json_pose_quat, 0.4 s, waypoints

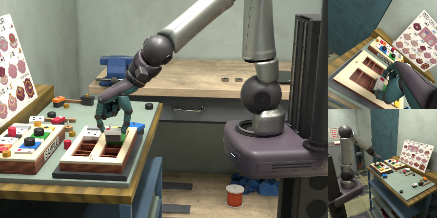R 483 88 103, 1 0 -100, 98 -21 1, 24, tips 15 20 124, 15 74 125, 7 45 63, -10 42 56, -22 41 51. Base. Camera 509 1387 547, -12 -95 -29, -99 12 0
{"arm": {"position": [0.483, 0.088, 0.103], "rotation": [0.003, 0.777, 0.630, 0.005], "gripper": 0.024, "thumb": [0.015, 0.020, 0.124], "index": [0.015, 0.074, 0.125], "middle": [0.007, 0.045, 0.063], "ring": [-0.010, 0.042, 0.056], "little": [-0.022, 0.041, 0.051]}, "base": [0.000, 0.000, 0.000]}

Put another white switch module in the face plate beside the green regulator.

{"arm": {"position": [0.483, 0.087, 0.086], "rotation": [0.003, 0.777, 0.630, 0.006], "gripper": 0.009, "thumb": [0.016, 0.037, 0.120], "index": [0.017, 0.056, 0.122], "little": [-0.021, 0.042, 0.052]}}
